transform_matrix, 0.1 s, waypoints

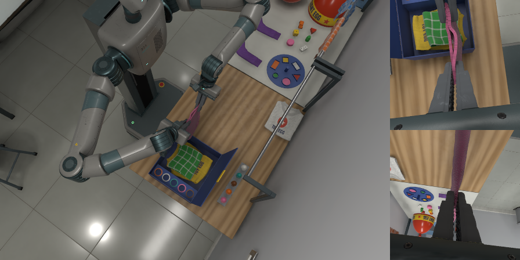R 466 -213 386, 1 65 -76, -100 1 0, 5. L 468 -121 380, 0 -36 -93, -100 0 0, 5. Base. Camera 709 -545 1586, -15 26 -95, 84 55 1
right matrix: -0.006 -1.000 0.007 0.466 -0.756 0.009 0.654 -0.213 -0.654 -0.002 -0.756 0.386; gripper: 0.005
left matrix: -0.002 -1.000 0.002 0.468 -0.932 0.001 -0.362 -0.121 0.362 -0.003 -0.932 0.380; gripper: 0.005
base: 0.000 0.000 0.000

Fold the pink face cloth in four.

right matrix: -0.006 -1.000 0.003 0.455 -0.742 0.006 0.671 -0.258 -0.671 0.002 -0.742 0.382; gripper: 0.000
left matrix: -0.002 -1.000 0.002 0.456 -0.930 0.001 -0.368 -0.163 0.368 -0.003 -0.930 0.375; gripper: 0.000
base: 0.000 0.000 -0.001
